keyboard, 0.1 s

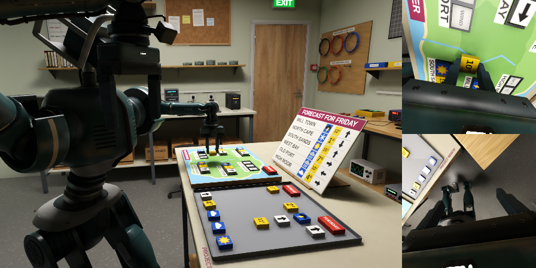R -117 67 455, 0 100 0, -40 0 -92, 110. L 49 357 1213, 1 100 -1, 99 -1 14, 35. Base. Camera 433, 0 22 98, 100 2 0

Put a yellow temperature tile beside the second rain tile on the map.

L> a11 w24 q1 x8
